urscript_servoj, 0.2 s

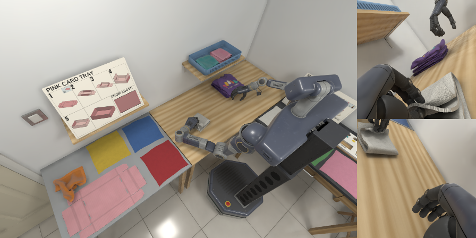R joints 74 73 -104 94 103 -41 -43, 479 -237 113, 6 13 -99, 64 76 14, 52, tips 15 13 124, 21 80 125, 4 81 125, -12 81 121, -28 83 109. L joints 8 24 27 59 65 -98 -101, 503 160 43, 21 -61 -77, -29 71 -64, 2, tips 15 -41 123, 21 -58 126, 4 -58 125, -13 -52 122, -28 -54 109. Torso joints 582. Base. Camera -67 754 1225, 47 -34 -81, -56 -83 2
servoj([1.2937, 1.2760, -1.8101, 1.6319, 1.7972, -0.7183, -0.7481]) # right
rq_move(117) # right
set_thumb([0.015, 0.013, 0.124]) # right
set_index([0.021, 0.080, 0.125]) # right
set_middle([0.004, 0.081, 0.125]) # right
set_ring([-0.012, 0.081, 0.121]) # right
set_little([-0.028, 0.083, 0.109]) # right
servoj([0.1381, 0.4116, 0.4660, 1.0252, 1.1332, -1.7047, -1.7542]) # left
rq_move(249) # left
set_thumb([0.015, -0.041, 0.123]) # left
set_index([0.021, -0.058, 0.126]) # left
set_middle([0.004, -0.058, 0.125]) # left
set_ring([-0.013, -0.052, 0.122]) # left
set_little([-0.028, -0.054, 0.109]) # left
set_torso([0.582])
set_base([0.000, 0.000, 0.0000])

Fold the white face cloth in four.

rq_move(116) # right
set_thumb([0.015, 0.014, 0.124]) # right
set_middle([0.004, 0.080, 0.125]) # right
set_ring([-0.012, 0.080, 0.122]) # right
servoj([0.1356, 0.4074, 0.4652, 1.0152, 1.1340, -1.6971, -1.7662]) # left
rq_move(255) # left
set_thumb([0.016, -0.053, 0.118]) # left
set_index([0.021, -0.049, 0.122]) # left
set_middle([0.004, -0.054, 0.123]) # left
